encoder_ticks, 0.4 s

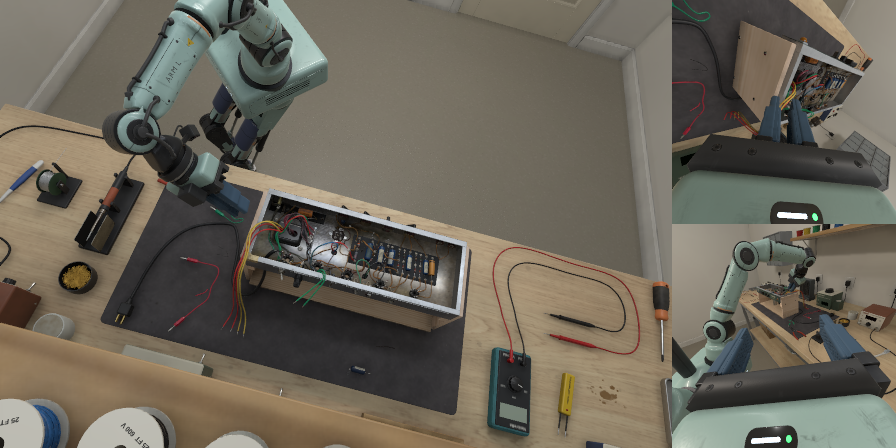R joints 43 13 45 94 54 92 66, 319 -81 333, -20 98 -7, 98 20 9, 94. L joints 9 15 -28 72 -46 86 25, 226 594 213, -47 47 -75, -64 40 66, 15. Torso joints 298. Camera 316 930 906, -31 -28 -91, -85 52 13
2533,2196,2559,3121,2666,3090,2799,94,2151,2221,1724,2864,1527,3027,2328,15,298

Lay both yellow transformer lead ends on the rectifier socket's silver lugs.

2533,2196,2559,3121,2666,3090,2799,94,2137,2264,1729,2857,1453,2990,2264,15,298
